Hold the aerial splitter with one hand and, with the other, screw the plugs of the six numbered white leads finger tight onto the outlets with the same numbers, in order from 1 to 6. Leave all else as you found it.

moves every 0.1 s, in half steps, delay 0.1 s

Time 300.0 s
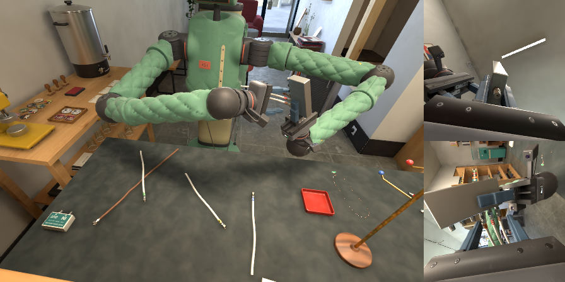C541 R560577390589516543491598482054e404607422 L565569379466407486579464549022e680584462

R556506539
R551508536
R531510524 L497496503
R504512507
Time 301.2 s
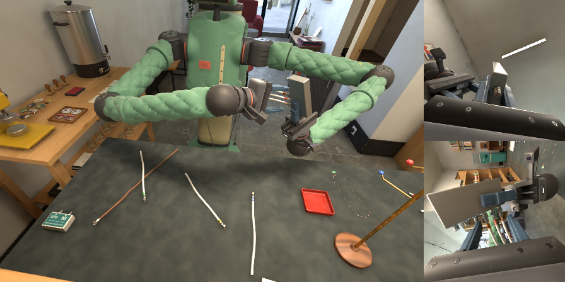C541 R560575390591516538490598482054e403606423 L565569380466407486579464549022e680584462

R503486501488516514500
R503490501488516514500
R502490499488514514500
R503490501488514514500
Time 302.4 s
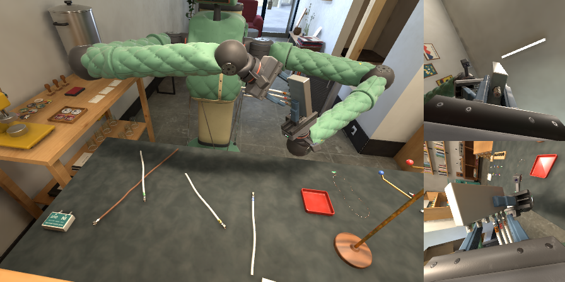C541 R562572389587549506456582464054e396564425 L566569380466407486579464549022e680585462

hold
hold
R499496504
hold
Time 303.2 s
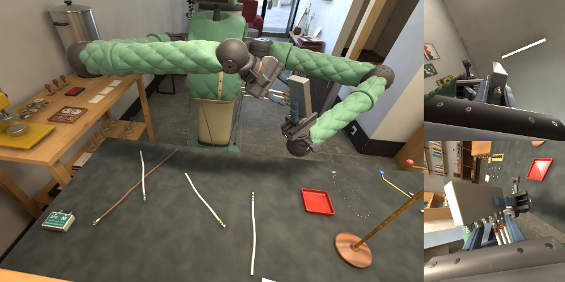C541 R562573389585553502451578460036e396561425 L565569379466407486579464549022e680585462

R497500505478508530500
R497498503481508533500e540408515
R496498501481508533500
R496498499481506533500
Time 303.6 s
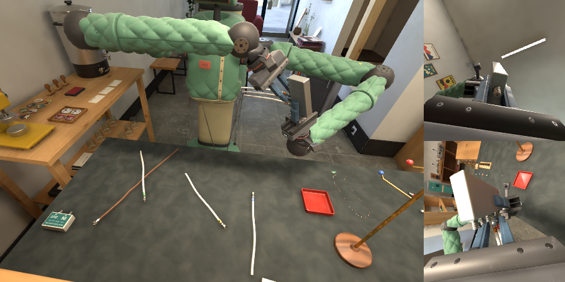C541 R562573389571570488434559453021e400540429 L566569380466407486579464549022e680585462

R494498502481506533500
R494496500482508535500
R496496501484508535500e563428520
R496496501483506533500
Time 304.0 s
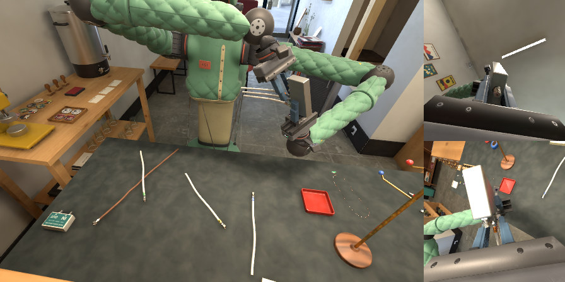C541 R561573388552582476421536451021e409522434 L565569380466407486579464549022e680585462

R496496501482506531500
R494498502488504521500
hold
hold
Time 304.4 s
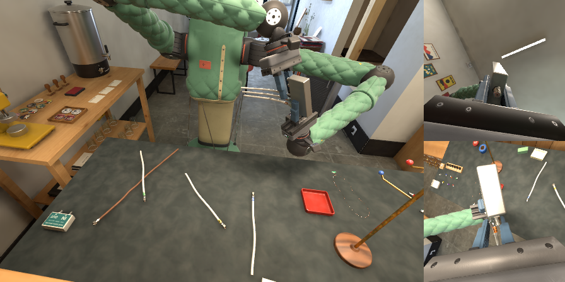C541 R561573388536587466414516451021e419509439 L566569380466407486579464549022e680585462

hold
hold
hold
R501496504500500500479
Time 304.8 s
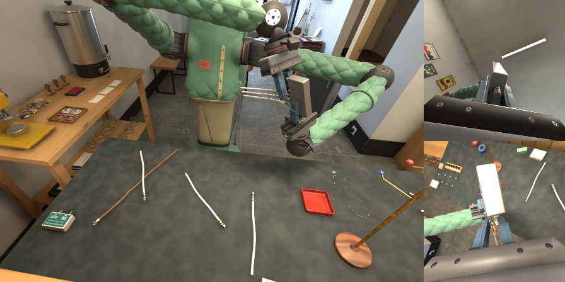C541 R561574388536587466414516451021e419509439 L565569379466407486579464549022e680585462

hold
hold
hold
hold
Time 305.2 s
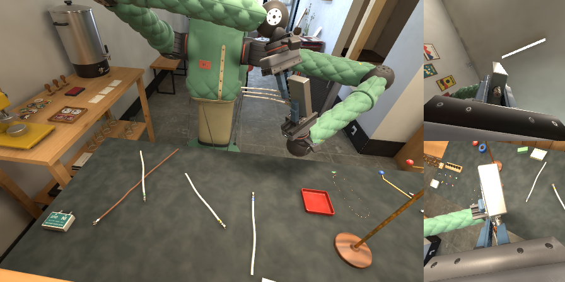C541 R561574388536587466415516451011e420509439 L565569379466407486579464549022e680585462

hold
R497496503
R497496503501500502500
R496492501508496506500
R496490499516492510500
R497488497521492512500
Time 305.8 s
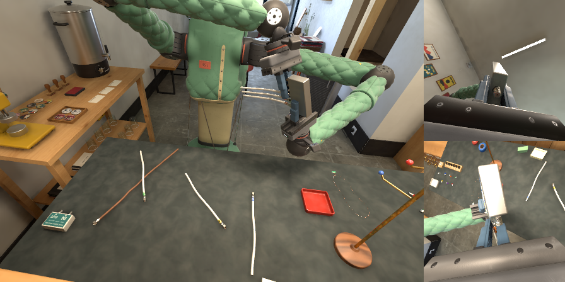C541 R561573388535588468415516450011e420510439 L565569380466407486579464550022e680585462

R496486495521492514500
R498486492519490515500
R498484492518492511500
R499488496510498497500
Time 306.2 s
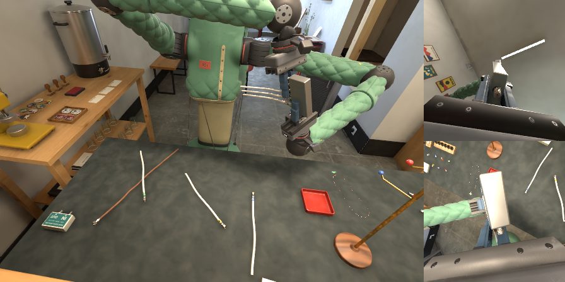C541 R561572388528595486417516447011e425515435 L565569379467407485579464550022e680585462

R497492499501502485500
R496494501497506478500
R496494501498506475500
R498494501506506473500
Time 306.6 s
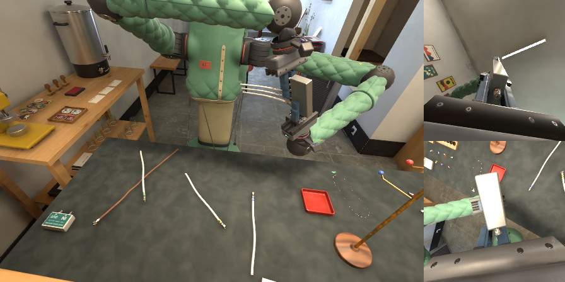C541 R561572388534594490418524448011e422519433 L565569379466407485579463550022e680584462

R500494500516504470500
R500494500519502467500e462574474
R500494500519500467500
R499492503521502466500
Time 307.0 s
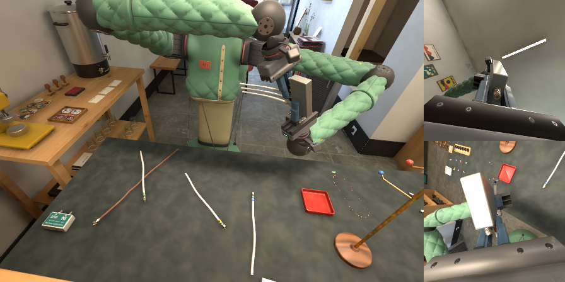C541 R562572388551586497424544453011e413529430 L565569379466407485579463549022e680584462

R501490502521502466500
R501492504520502464500
R501492502520502464500
R501492502521500466500
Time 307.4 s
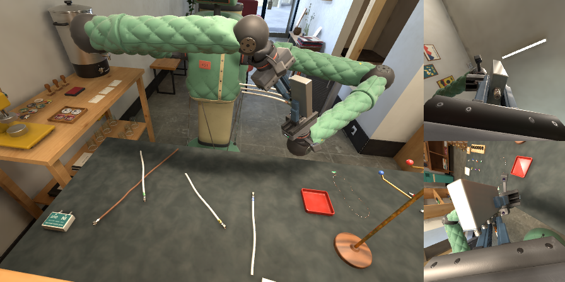C541 R562572388569572508436566461011e405544426 L566569379466407485579463549022e680584462

R501492502519500469500
R501492502512502479500
hold
hold
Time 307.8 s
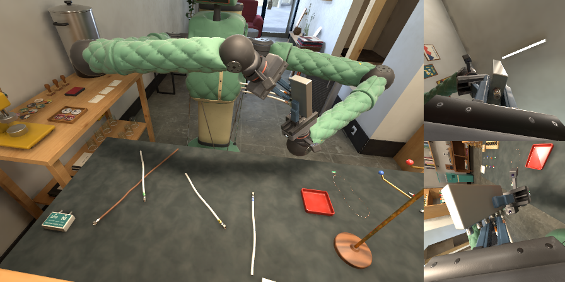C541 R562571388582555516451582470012e400560424 L565569379466407485579463549022e680585462

hold
R498494501
hold
R498494501501500497514
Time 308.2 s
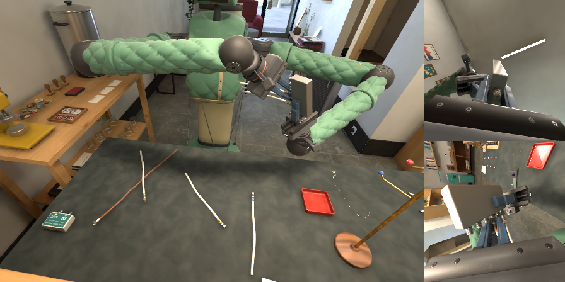C541 R562571388582555516451582470012e400560424 L566569379466407485579464549022e680585462

hold
hold
hold
hold
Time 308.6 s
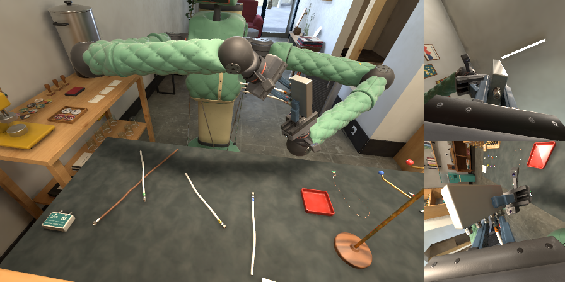C541 R562571388582554516452582470025e400561424 L566569379466407485579464549022e680585462

hold
R478484497500502500496
R453470492
R424464484
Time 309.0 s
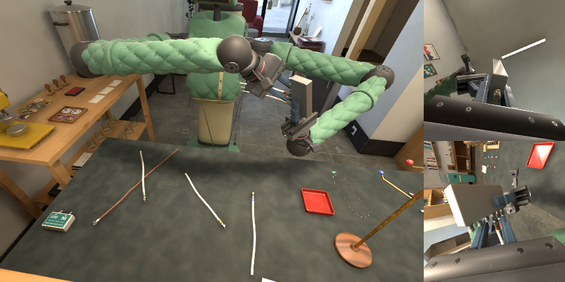C541 R560570388582554516451582471026e399560424 L566569379466407486579464549022e680585462

R408470481
R406494475497498503500
R414516468494498508500 L498496501
R432546457490498516500
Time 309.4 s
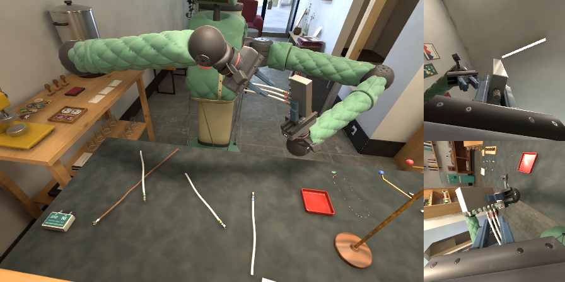C541 R542566383582556515450581469022e387561429 L565569380466407486579464549022e680585462

R450568449488498523500
R462584445486496528500e517496493
R465590442482496531500
R464592438481496531500 L497494505
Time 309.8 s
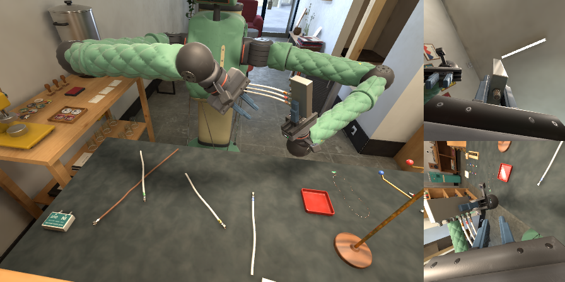C541 R532582372571569511439569461022e384562430 L565569379466407486579464549022e680585462

R464590440481498531500
R462590441481498531500
R462588441481498531500
R464590438481496531500
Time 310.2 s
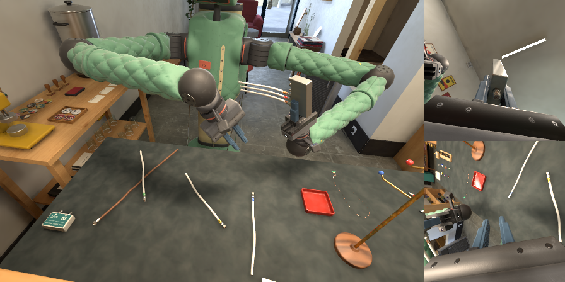C541 R524601359555584503427549452022e389560429 L565569380466407486579464549022e680585462

R463592436481496531500
R464590438481498531500e546502481
R462590439481498531500
R462584439482498531500
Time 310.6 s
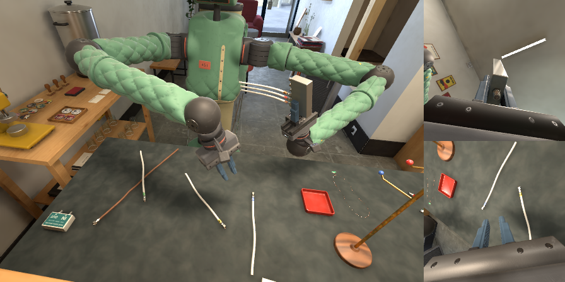C541 R517620345535593492420525446022e395559426 L565569379466407486579464549022e680585462

R465582442482496529500
R470570451483498524500
R478554463487498519500
R487528479493498511500
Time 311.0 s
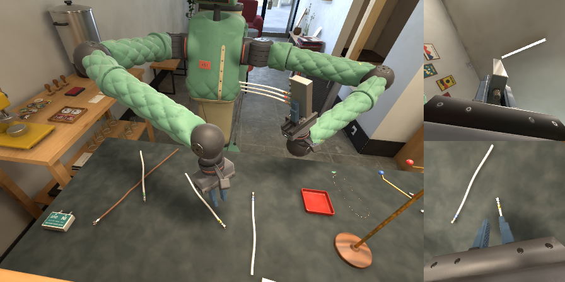C541 R510636334517597482419504442022e402560423 L565569379466407486579464549022e680585462

hold
R499496503498500501500
hold
hold
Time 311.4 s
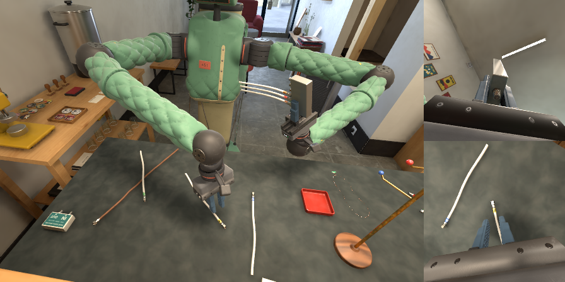C541 R510639332514597481419500441022e405561422 L565569380466407486579464549022e680585462

L498496501
hold
hold
R504510492500502500500
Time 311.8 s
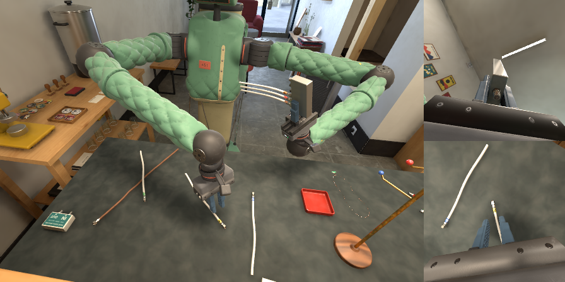C541 R510639332514597481419500441022e405561422 L565569379466407486579464549022e680585462

R510524484
R514538479500502500500
R515540474498504501500
R512538479
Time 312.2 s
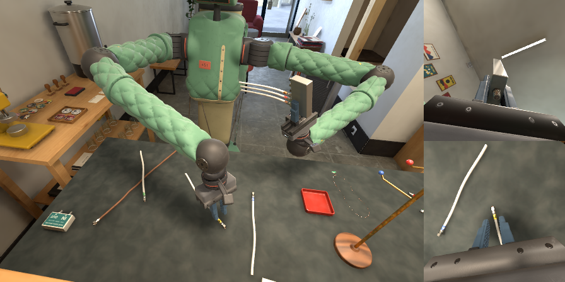C541 R512645328514597481418500443022e408564420 L565569379466407486579464549022e680585462

R507528489
R501516496
R501510502
R499504503
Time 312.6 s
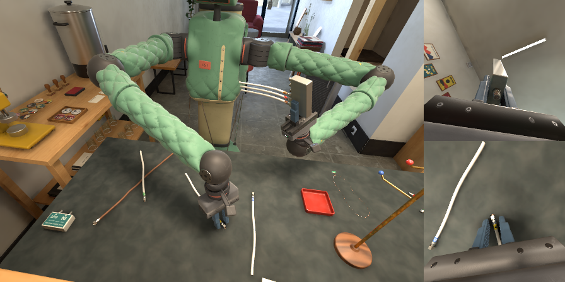C541 R513651325514597480417500443022e412569419 L565569379466407486579464549022e680585462

hold
hold
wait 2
R497494503500498500500
R495490506
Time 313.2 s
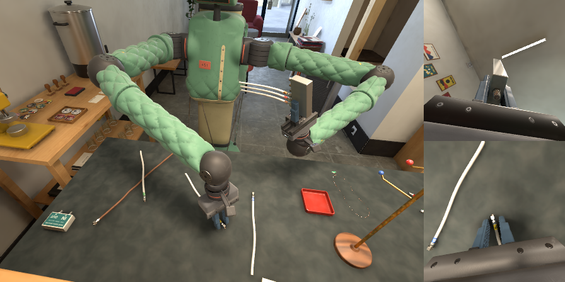C541 R513651326514597480418500443022e412569419 L565569379466407486579464549022e680585462

R495490506500498500500
hold
hold
hold
R499496503500500500478
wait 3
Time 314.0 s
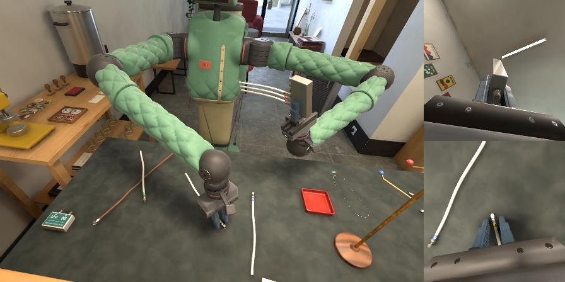C541 R513650326514597480418500442022e412569419 L565569379466407486579464549022e680585462

hold
hold
hold
hold
hold
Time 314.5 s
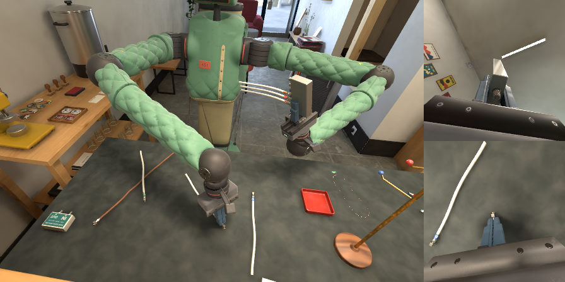C541 R513650326514597480418500442000e412568419 L565569380466407486579464549022e680585462

hold
hold
hold
R500504500499500498522
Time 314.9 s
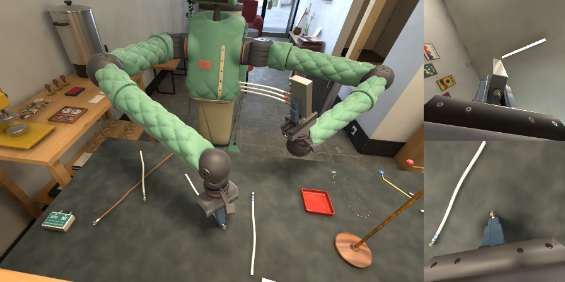C541 R513650326513597480418500442000e412568419 L565569379466407486579464549022e680585462

hold
hold
hold
R499494503
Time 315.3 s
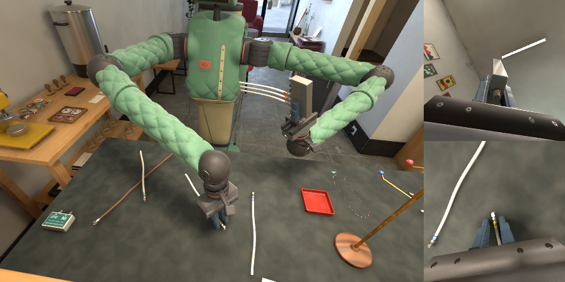C541 R513651326514597481418500442022e412569419 L566570379466407486579464549022e680585462

hold
hold
hold
hold
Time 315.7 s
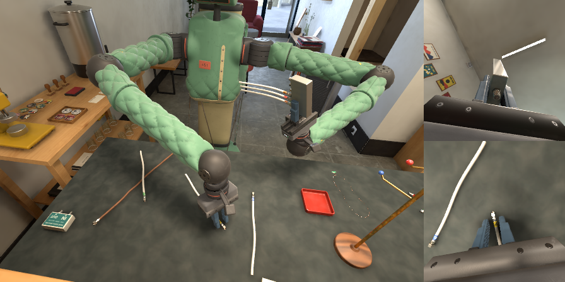C541 R513650326514597480418500442022e411569419 L565569380466407486579464549022e680585462

R499502503e519508494
R497504505e517508495
R497502505e513514496
hold
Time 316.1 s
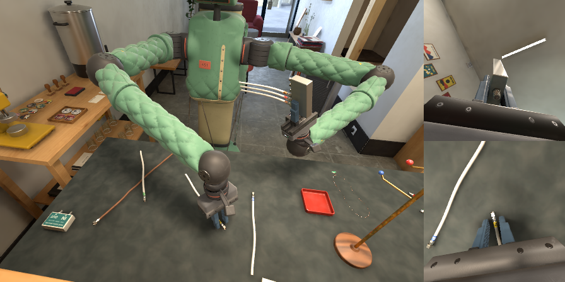C541 R513651326514597480418500442022e412568419 L565569379466407486579464549022e680585462

hold
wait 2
R500498500
R499498498
R499498498500502500500
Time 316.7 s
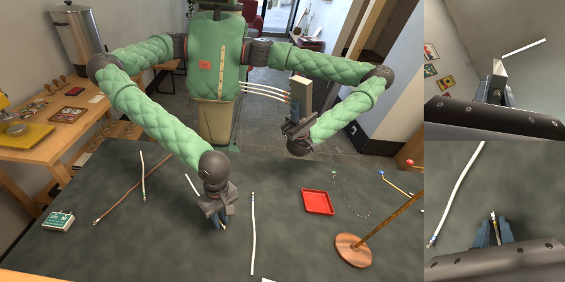C541 R513651326514597480418500442022e412568419 L565569380466407486579464549022e680585462

hold
hold
R501498502500500500478
hold
hold
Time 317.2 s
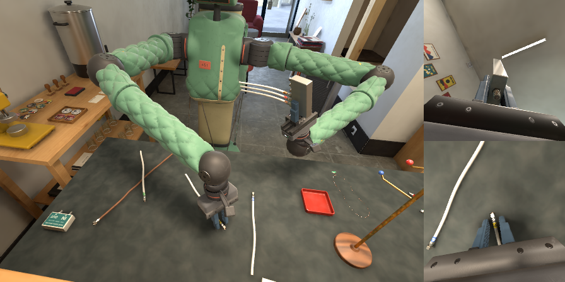C541 R513651326514597480418500443022e412568419 L565569379466407486579464549022e680585462

hold
hold
hold
R499480503
R499458503
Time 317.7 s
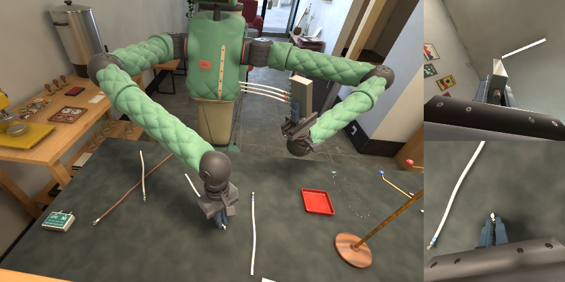C541 R513651326514597480418500443007e413568419 L565569379466407486579464549022e680585462

R498434501
R499422503
R501416510501500497500
R506416519504500492500
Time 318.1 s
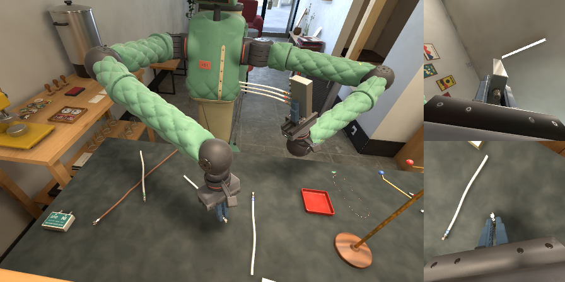C541 R513639326514597480418500443007e412563420 L565569380466407486579464549022e680585462

R513416536508500485500
R519418553512500477500
R526418567516498472500
R531416576519500467500e465510509
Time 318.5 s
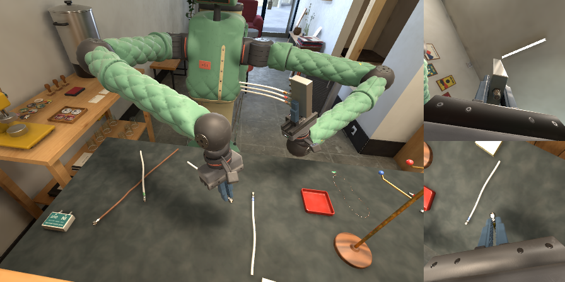C541 R517622334525596486419513443007e406558422 L565569379466407486579464549022e680585462

R534418580521500466500
R534418580521500466500
R534418580521498466500
R533418578520498464500
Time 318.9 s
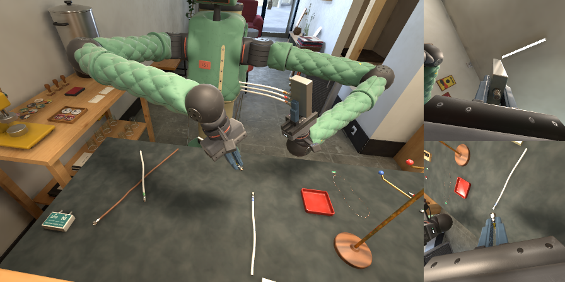C541 R524606350547588499425539447007e397558425 L565569380466407486579464549022e680585462

R532416580520500464500
R532416580520500464500
R532412580520500464500
R531414578520498464500e485538500
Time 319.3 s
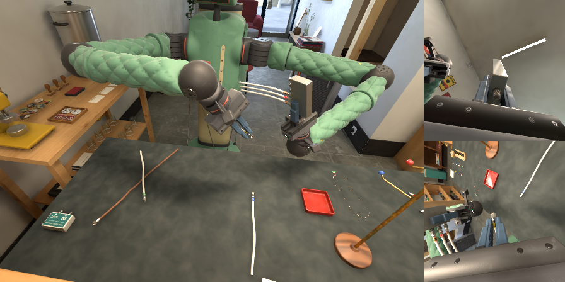C541 R531589365567574510437563454007e389563428 L565569379466407486579464549022e680585462

R531414578520498464500e486534502
R531414578520500464500e491542499
R534422573519500469500e497542497
R540428567516500472500
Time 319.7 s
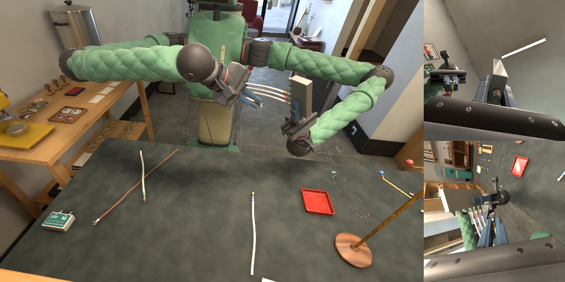C541 R537572381582554518455581464007e384568430 L565569379466407486579464549022e680585462

R550452553512498479500
R563474539508498487500
R570492528
R572502521
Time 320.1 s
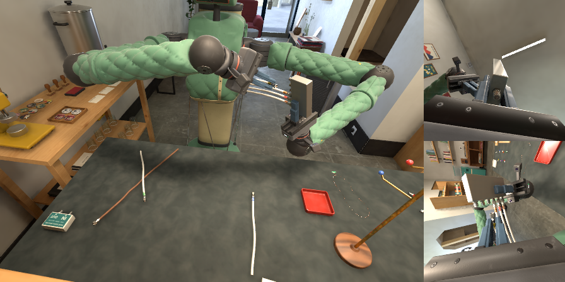C541 R549564390588542523466589470007e387571428 L565569379466407486579464549022e680585462

R560504517499502498500
R546502513
R521498508
hold
